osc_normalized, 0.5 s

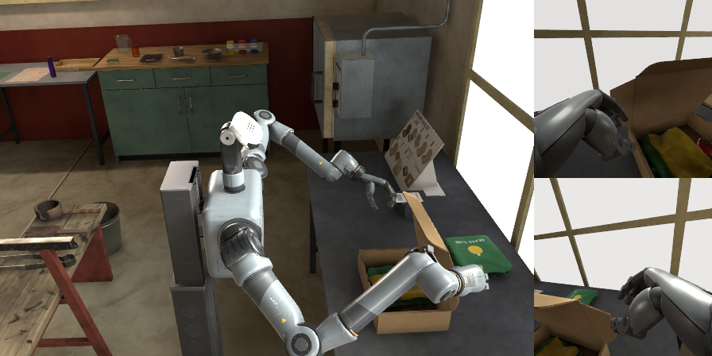R 673 -262 310, 10 71 -70, 99 0 15, 34, tips 17 21 123, 26 72 125, 6 72 124, -15 72 121. L 562 219 235, 17 -59 -79, -98 -5 -17, 34, tips 17 -21 124, 26 -72 125, 6 -72 125, -15 -73 121. Base. Camera 191 -1305 1210, -3 87 -48, 100 1 -4

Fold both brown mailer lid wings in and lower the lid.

[-0.004, 0.000, -0.001, 0.000, 0.000, 0.000, 0.28, 0.000, 0.000, 0.000, 0.000, 0.000, 0.000, 0.000, 0.000, 0.000, 0.000, 0.000, 0.000, 0.286, 0.219, 0.271, -0.159, 0.019, -0.031, 0.28, 0.000, 0.000, 0.000, 0.000, 0.000, 0.000, 0.000, 0.000, 0.000, 0.000, 0.000, 0.000, 0.000, 0.000, 0.000]
